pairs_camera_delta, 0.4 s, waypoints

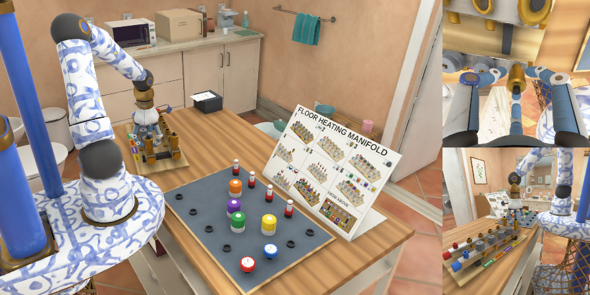R -276 -22 1342, -2 85 53, 0 53 -85, 41, tips 0 -28 146, 24 14 146, -26 15 147. Base. Camera 801, 1 -85 -52

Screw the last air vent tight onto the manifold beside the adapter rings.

position x=-1 y=+0 z=+0 rotation rx=+0.1 ry=-9.6 rz=-5.9 grip=+1 thumb thumb_x=+0 thumb_y=-1 thumb_z=+0 index index_x=+1 index_y=+1 index_z=+0 middle middle_x=+1 middle_y=-1 middle_z=+0 | base forward=+0 left=+0 turn_left=+0.0
